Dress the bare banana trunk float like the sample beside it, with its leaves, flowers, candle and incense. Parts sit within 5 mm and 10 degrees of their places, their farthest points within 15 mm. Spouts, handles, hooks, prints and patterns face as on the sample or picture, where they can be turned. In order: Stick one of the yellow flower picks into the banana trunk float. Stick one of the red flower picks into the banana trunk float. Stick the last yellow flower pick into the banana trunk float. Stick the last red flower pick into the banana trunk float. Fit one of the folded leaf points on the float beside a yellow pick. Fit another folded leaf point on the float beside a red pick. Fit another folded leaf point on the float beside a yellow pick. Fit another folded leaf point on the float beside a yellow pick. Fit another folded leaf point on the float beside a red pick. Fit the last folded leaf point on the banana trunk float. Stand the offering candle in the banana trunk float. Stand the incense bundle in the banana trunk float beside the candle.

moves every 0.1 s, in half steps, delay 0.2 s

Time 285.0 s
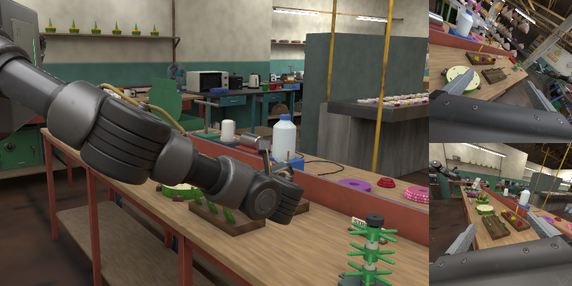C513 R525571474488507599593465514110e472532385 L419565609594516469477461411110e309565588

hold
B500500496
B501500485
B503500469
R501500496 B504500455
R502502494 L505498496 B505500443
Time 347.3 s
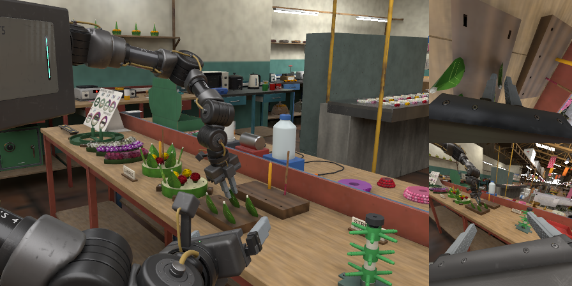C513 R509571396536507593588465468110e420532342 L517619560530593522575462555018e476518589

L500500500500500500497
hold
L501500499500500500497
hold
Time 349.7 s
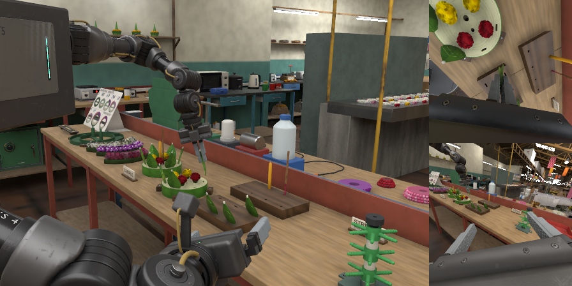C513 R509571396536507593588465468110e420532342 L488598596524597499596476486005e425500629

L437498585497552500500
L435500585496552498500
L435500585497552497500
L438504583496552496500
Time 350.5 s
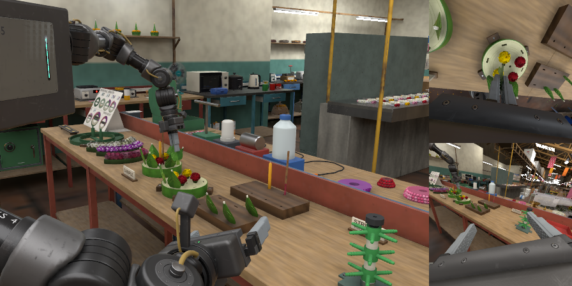C513 R509571396536507593588465468110e420532342 L461602631518596477561471426005e402497632

L499522501500502500500
hold
hold
hold
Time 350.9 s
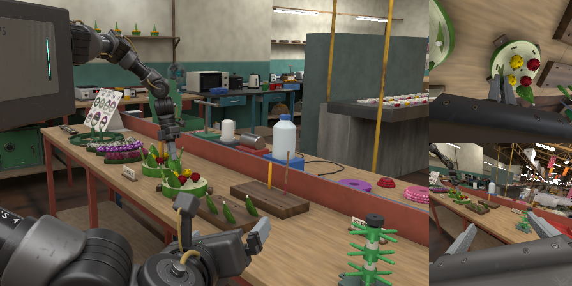C513 R510571396536507593588465468110e420532342 L460609634517596476556471423005e406498632

L501512499
L501522499
L501522499
L500520500
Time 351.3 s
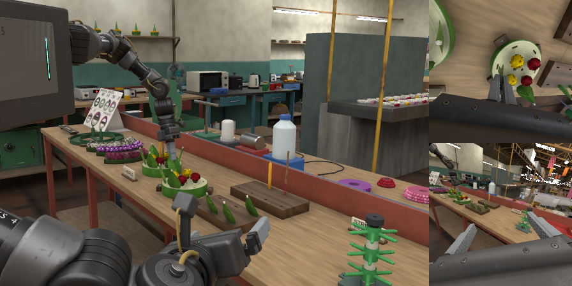C513 R509571396536507593588465468110e420532342 L460611633517596476556471423005e407499632

L500522500
L500526500
L501530499e530502494
L501530499e534502496
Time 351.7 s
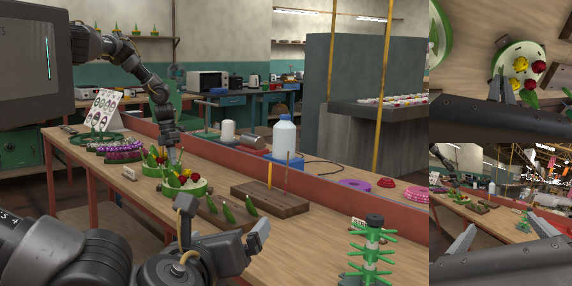C513 R509571396536507593588465468110e420532342 L460615633517596476557471423005e411501631

L500522500
L499512499
L499504499
L499498499
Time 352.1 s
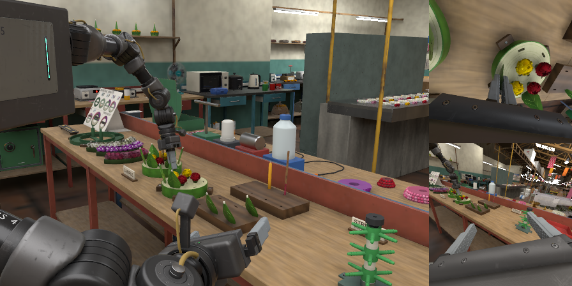C513 R509571395536507593588465468110e420532342 L460619633518595476556470423006e414500631

hold
hold
hold
L500498500500500500512
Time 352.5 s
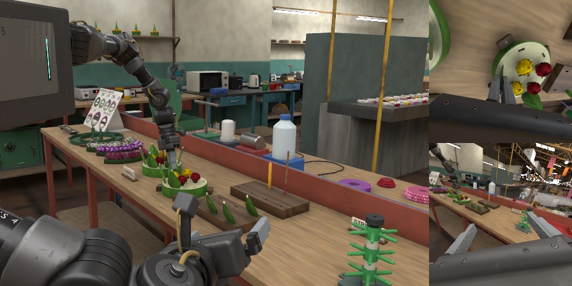C513 R509571396536507593588465468110e420532342 L460619633517596476556471423005e414500631

hold
L500498500
hold
L499496499
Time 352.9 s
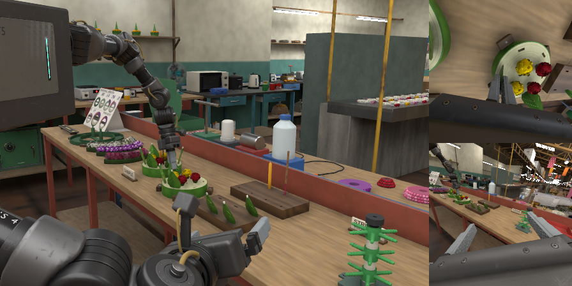C513 R509571396536507593588465468110e420532342 L460619633517596476556471423017e414500631

L497484503
L494468508
L490442512500498500500
L490424507501494501505
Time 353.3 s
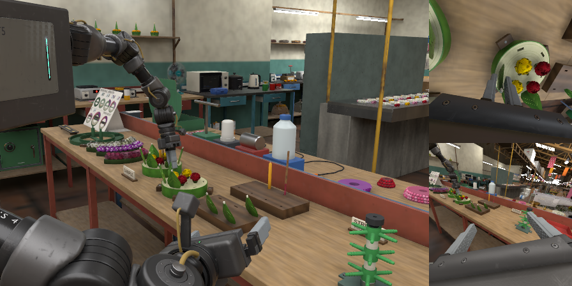C513 R509571396536507593588465468110e420532342 L460616634517596476556471423017e411499631

L504440472503480503500
L522466433504466504500
L534488411504458504500
L540500405504454504500
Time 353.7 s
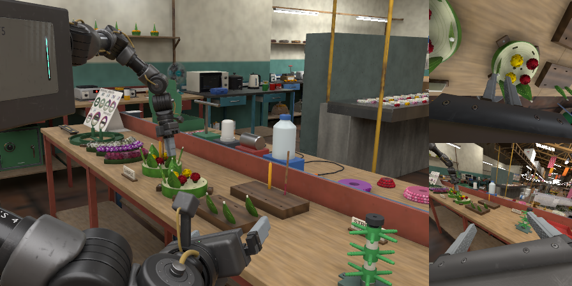C513 R509571396536507593588465468110e420532342 L459603631519596480565473429022e401494632

L542504401503454503500
L538504402501454501500
L536502404503454500500
L538502402503452497500
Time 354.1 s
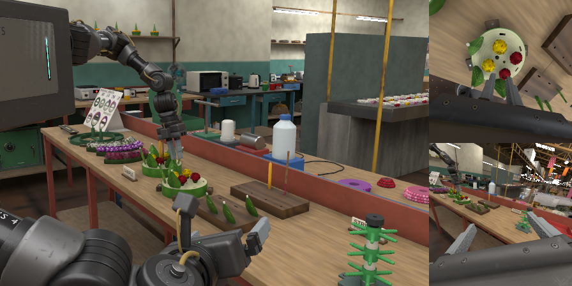C513 R509571396536507593588465468110e420532342 L468603610521597490585477454022e409496632

L537504405503454497500
L538504402501454499500
L539502404502452496500
L539502404500452494500e629526442
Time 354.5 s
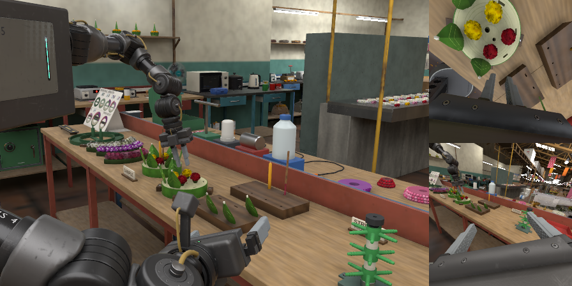C513 R509571396536507593588465468110e420532342 L476604589524597500596476485022e429502627

L538504402502454493500
L537502405500454492500
L538502402500452492500
L536502401499452490500e634508362
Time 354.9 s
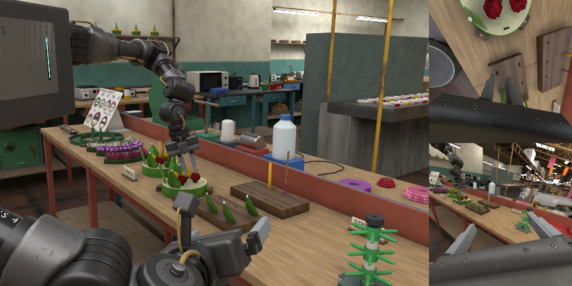C513 R509571396536507593588465468110e420532342 L484604568527596510594471518022e458508612

L535504408500456489500e620492353
L533504421500462489500e593484356
L524514450500474494500e551496408
L516522479500486497500e520510457
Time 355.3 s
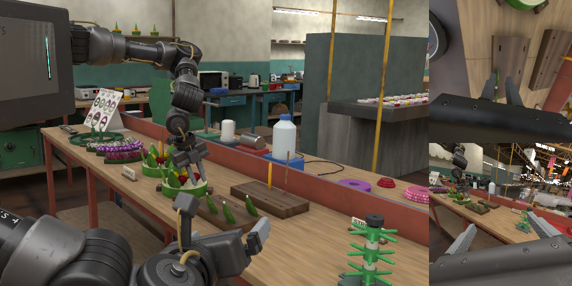C513 R510571396536507593588465468110e420532342 L492605548530593519581464547022e483507582

L506518497
hold
hold
hold
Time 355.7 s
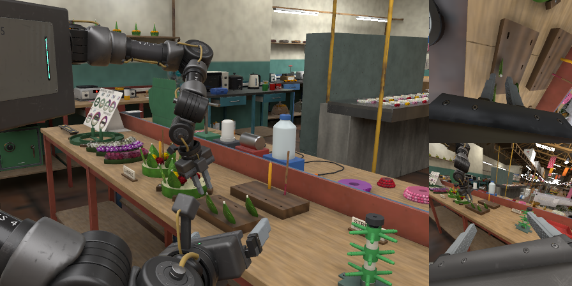C513 R509571396536507593588465468110e420532342 L495608543530593522575462554022e485509576

hold
L500500500
L503508503
L507520507
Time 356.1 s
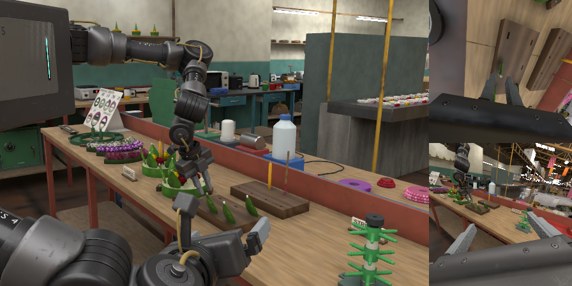C513 R509571395536507593588465468110e420532342 L495608543530593522575462554022e485509576

L511532509
L515544510
L514544512500500500497
L512538510
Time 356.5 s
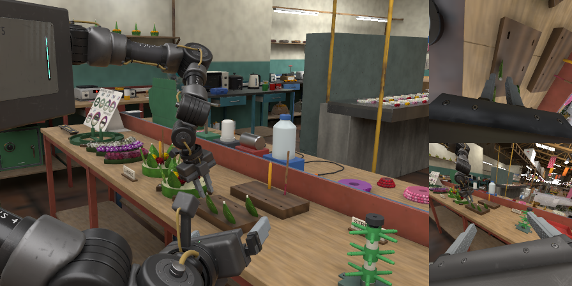C513 R509571396536507593588465468110e420532342 L497614545530593522575462554022e484513578

L508524506
L503510503499500499497
hold
L499500499500500500497
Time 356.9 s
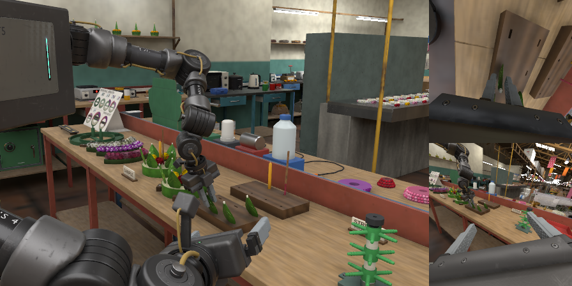C513 R509571396536507593588465468110e420532342 L500621546530593522575463554016e483517579

hold
L500498500500500500497
hold
L499500501500500500497
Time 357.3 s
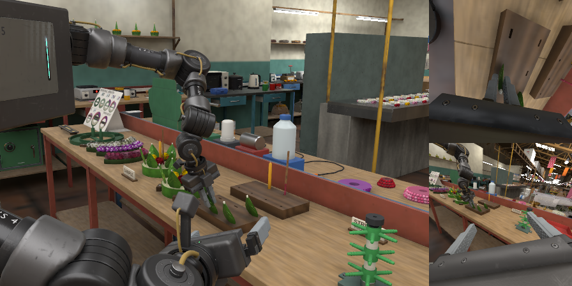C513 R509571396536507593588465468110e420532342 L500621546530593522575462555010e483517579

hold
L500500500
L500492500
L499476499
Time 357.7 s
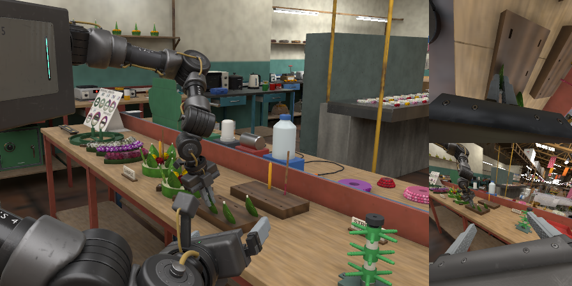C513 R509571396536507593588465468110e420532342 L499621546530593522575462555007e483517579

L497454497
L494430497e506454503
L490418504501506501500e504438513
L488416517503516506500
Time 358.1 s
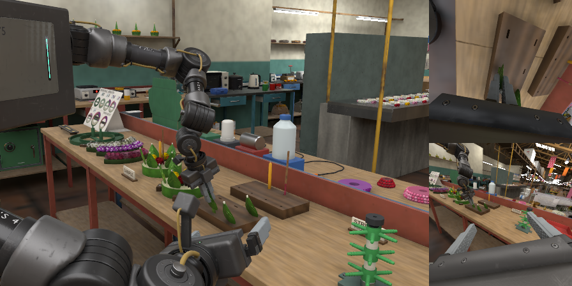C513 R509571396536507593588465468110e420532342 L499614546530593522575463555006e483511580

L489436538504532513497
L488470560505546520500
L485494574505556520500
L486500579504560519507
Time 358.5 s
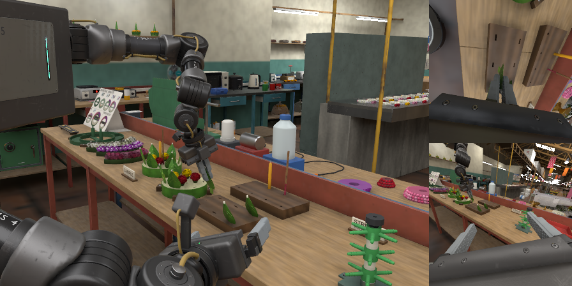C513 R509571395536507593588465468110e420532342 L497598551528594519586467540006e476500593

L486500576502562517500
L486500573502562517500
L485500574501564516500
L485500574499564514500
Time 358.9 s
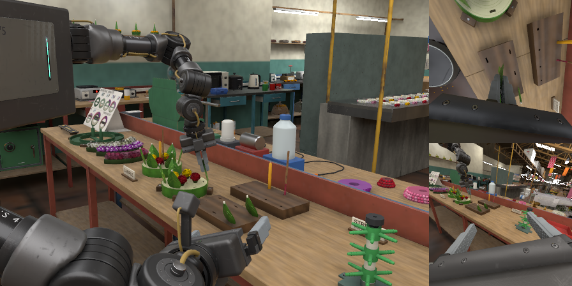C513 R509571396536507593588465468110e420532342 L493598568520597510598480497005e458500612

L486500576498564513500
L486500576497564511500
L486500576495564510500
L486500576496564507500
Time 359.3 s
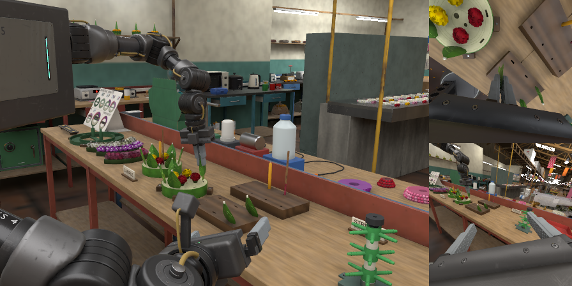C513 R509571396536507593588465468110e420532342 L490598584513599501587489453005e442500622

L486498576494564505500
L486498573493564507500
L485500574491564505500
L486500576491564503500
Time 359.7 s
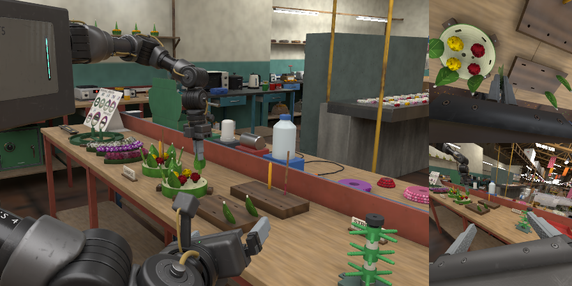C513 R509571396536507593588465468110e420532342 L487598601505600492557490418005e433501626

L487500575490564501500
L485498574487564501500
L485498574486562499500
L486498576486562497500
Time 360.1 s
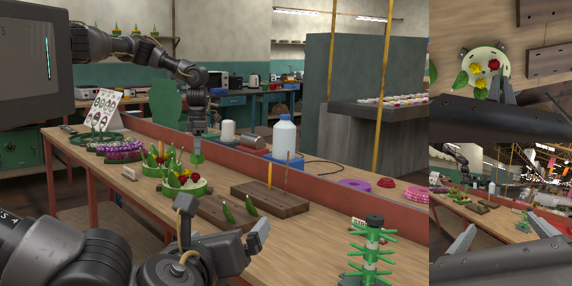C513 R509571396536507593588465468110e420532342 L484598617497599483513484402005e432501626

L488514566487556495500
L491542555489546497500
L494554535492532497500
L498548515
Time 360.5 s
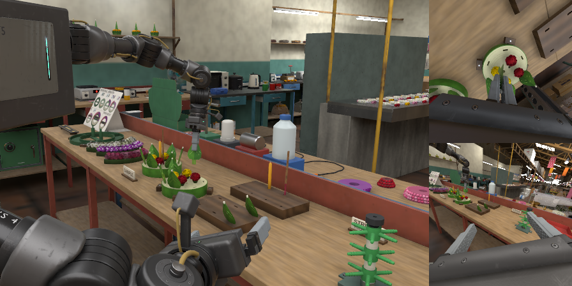C513 R509571396536507593588465468110e420532342 L481600632490596475471473408005e442504622

L498532504500504500500
hold
hold
L499500499
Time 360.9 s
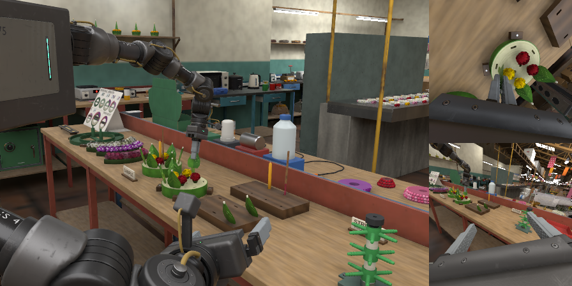C513 R510571396536507593588465468110e420532342 L481609636488596473462470412005e447508619

hold
hold
hold
L501510501
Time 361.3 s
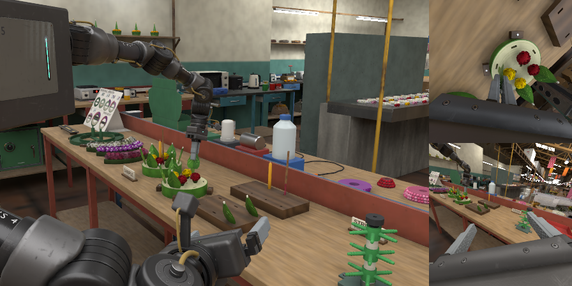C513 R509571396536507593588465468110e420532342 L480609636488596473462471412005e447508619

L501520501
L501522501
L501518501
L500522500
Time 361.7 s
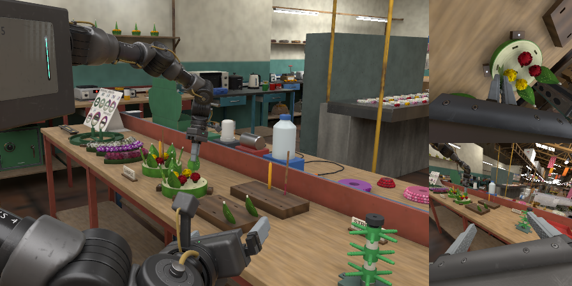C513 R509571396536507593588465468110e420532342 L481612636488596473462471412005e449510617

L500528500
L500530500
L500530500
L500522500
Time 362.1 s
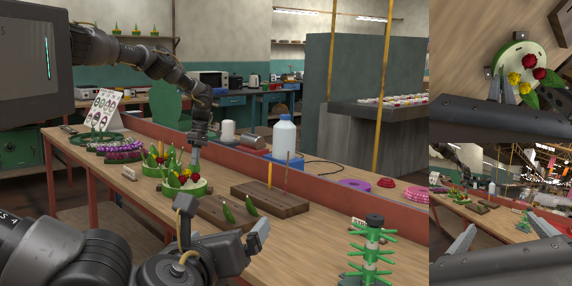C513 R509571395536507593588465468110e420532342 L481617636488596473462471412005e450514616

hold
L500506500
L500500500
hold
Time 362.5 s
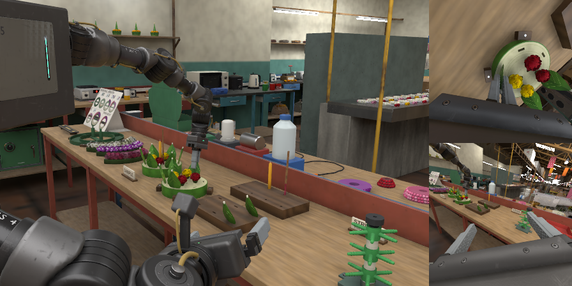C513 R509571395536507593588465468110e420532342 L481618636488596473462470412005e451515615

hold
L500500500
hold
L500500500500500500512
hold
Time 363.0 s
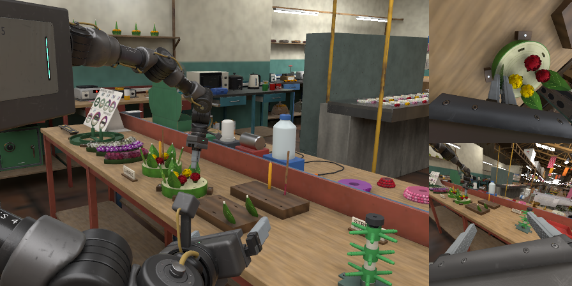C513 R509571396536507593588465468110e420532342 L481618636488596473462471412005e450514616

hold
hold
L500496500
L501484504
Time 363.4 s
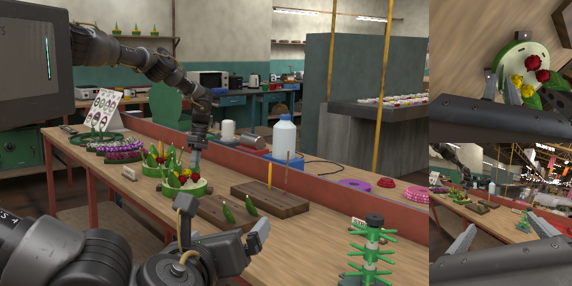C513 R509571396536507593588465468110e420532342 L481618636488596473462471412017e450514616

L504468510
L508444514501500499500
L512428510501500499505
L521440475503506494500
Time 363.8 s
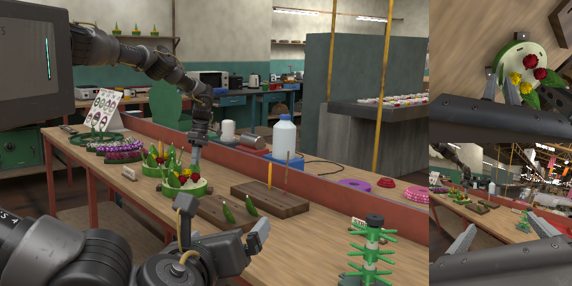C513 R509571396536507593588465468110e420532342 L482611638489596474462471412017e450510617

L533464436509510489500
L539484415512512486500
L540496408512514486500
L540502405512514486500
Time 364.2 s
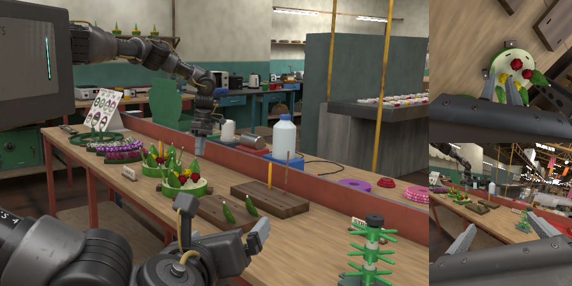C513 R509571396536507593588465468110e420532342 L488603627494598480454479413022e442503622

L542504404512512486500
L540504405512512486500
L539502404513514488500
L537502405513512488500
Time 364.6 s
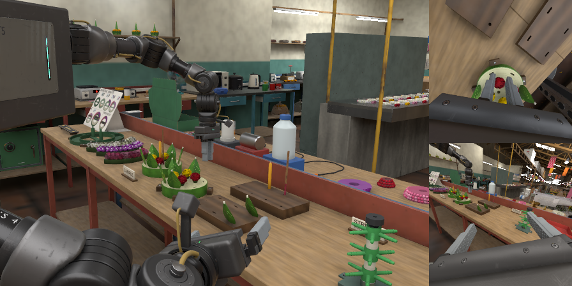C513 R509571396536507593588465468110e420532342 L497603607503599490444493417022e443502621

L539502404513512488500
L539504404513514488500
L539504404515514489500
L537502408515512489500
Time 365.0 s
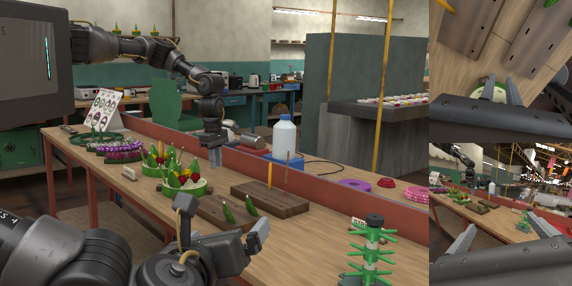C513 R509571396536507593588465468110e420532342 L506604586511599500436507423022e454503615

L539502407515512489500
L539502404515514489500
L537502405516514491500e574504418
L539502404516512491500e574506404
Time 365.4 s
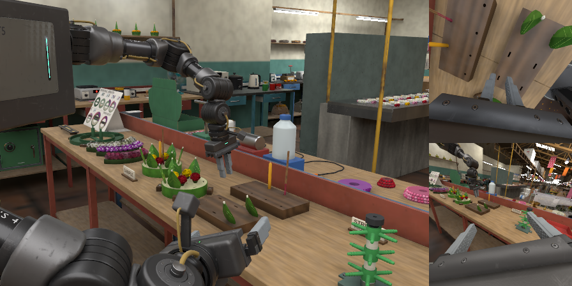C513 R509571396536507593588465468110e420532342 L514605565520598509430520431022e469506601

L540500408516512491500e566508401
L537502411516512491500e557510400
L533504423514510492500e546512405
L524514453510506496500e528516433
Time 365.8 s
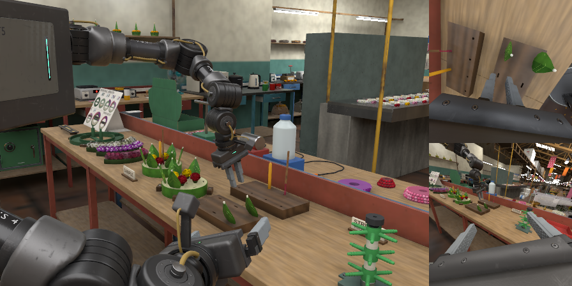C513 R509571396536507593588465468110e420532342 L523605545528594519426533441022e484507580

L516522479506504497500e514512462
L507518496e505508485
Le500504500
hold
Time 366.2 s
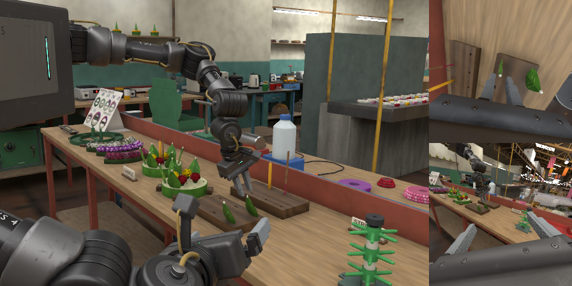C513 R509571395536507593588465468110e420532342 L527608538530593523425538446022e488510570

L500498500
L500500500
L506512503
L510526507
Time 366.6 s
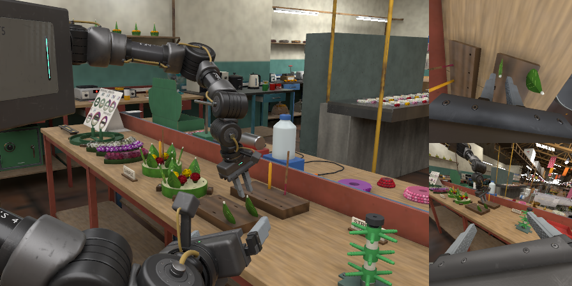C513 R509571396536507593588465468110e420532342 L527609538530593522425538445022e488510570

L512540510
L515546513500500500497
L514542512
L511532506
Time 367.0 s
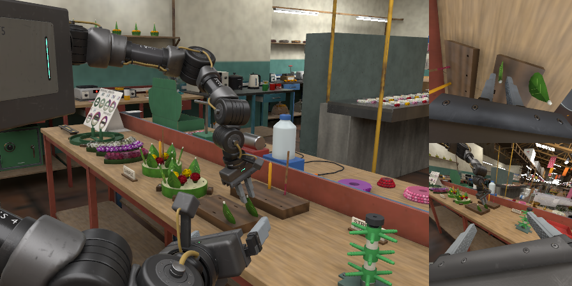C513 R509571396536507593588465468110e420532342 L529616541530593523425538445022e487515569

L506516503
L500504500499500499497
hold
L499500501500500500497
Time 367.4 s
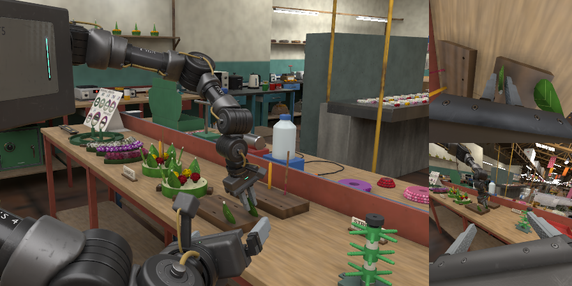C513 R509571396536507593588465468110e420532342 L531621541530593522425538445016e487518568

hold
L500500500500500500497
hold
L500500500500500500497
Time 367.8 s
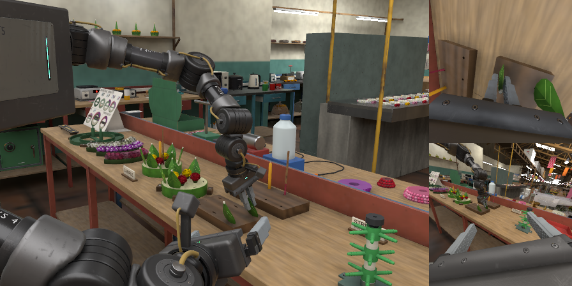C513 R509571396536507593588465468110e420532342 L531621542530593522425538445010e487518568

hold
hold
hold
L500496500
L499484499
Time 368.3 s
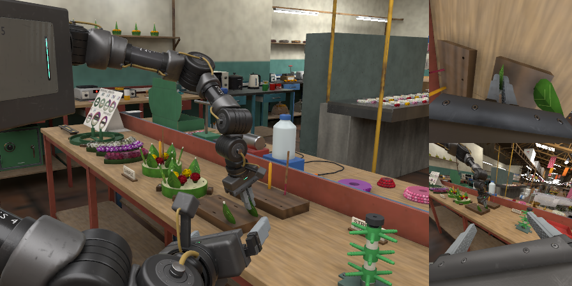C513 R509571396536507593588465468110e420532342 L531621541530593522425538445007e487518568

L499466499
L494444500
L489428502499496501497
L472438526494478503500
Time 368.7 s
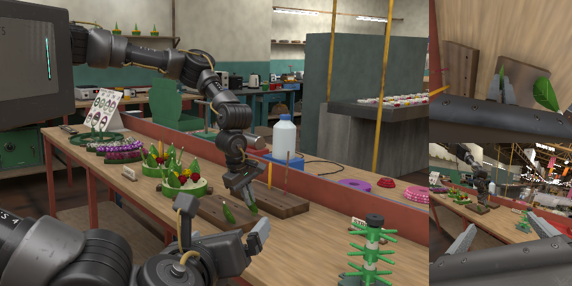C513 R509571396536507593588465468110e420532342 L530614541531593522425538445006e487513570

L456460552490460504500
L446482572487448504507
L440498580488442505500
L438502583488438505500e461494566
